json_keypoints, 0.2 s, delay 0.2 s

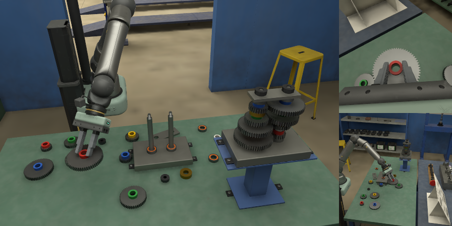R -4 -615 187, -36 -60 -71, -87 50 1, 30. Base. Camera 170 -1362 797, 12 83 -55, 99 -16 -2
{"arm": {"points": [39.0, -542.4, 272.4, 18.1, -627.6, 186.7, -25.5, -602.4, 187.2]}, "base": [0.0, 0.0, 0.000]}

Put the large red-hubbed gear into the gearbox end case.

{"arm": {"points": [95.0, -488.8, 321.6, 90.2, -576.2, 237.0, 50.5, -564.5, 237.3]}, "base": [0.1, 0.0, 0.000]}
